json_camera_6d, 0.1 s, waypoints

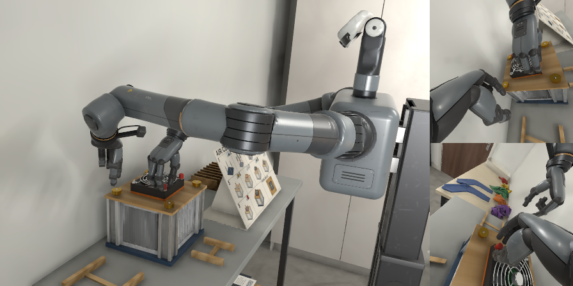R -146 118 1190, -6 95 29, -62 19 -76, 24, tips 17 26 124, 25 67 125, 6 67 125, -13 41 64. L -268 88 1082, -6 95 29, 17 30 -94, 19, tips 17 -21 124, 26 -71 126, 6 -44 75, -13 -41 66. Base. Camera 697, 6 -95 -29
{"right": {"position": [-0.146, 0.118, 1.190], "rotation": [0.778, 0.230, -0.584, -0.625, 0.193, -0.757], "gripper": 0.024, "thumb": [0.017, 0.026, 0.124], "index": [0.025, 0.067, 0.125], "middle": [0.006, 0.067, 0.125], "ring": [-0.013, 0.041, 0.064]}, "left": {"position": [-0.268, 0.088, 1.082], "rotation": [0.984, 0.005, 0.178, 0.169, 0.300, -0.939], "gripper": 0.019, "thumb": [0.017, -0.021, 0.124], "index": [0.026, -0.071, 0.126], "middle": [0.006, -0.044, 0.075], "ring": [-0.013, -0.041, 0.066]}, "base": [0.000, 0.000, 0.000]}

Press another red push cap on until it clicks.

{"right": {"position": [-0.145, 0.118, 1.190], "rotation": [0.779, 0.222, -0.586, -0.624, 0.194, -0.757], "gripper": 0.025, "thumb": [0.017, 0.026, 0.124], "index": [0.025, 0.068, 0.125], "middle": [0.006, 0.067, 0.125], "ring": [-0.013, 0.041, 0.066]}, "left": {"position": [-0.268, 0.088, 1.083], "rotation": [0.984, 0.005, 0.178, 0.169, 0.300, -0.939], "gripper": 0.020, "thumb": [0.017, -0.021, 0.124], "index": [0.026, -0.071, 0.126], "middle": [0.006, -0.044, 0.074], "ring": [-0.013, -0.041, 0.067]}, "base": [0.000, 0.000, 0.000]}
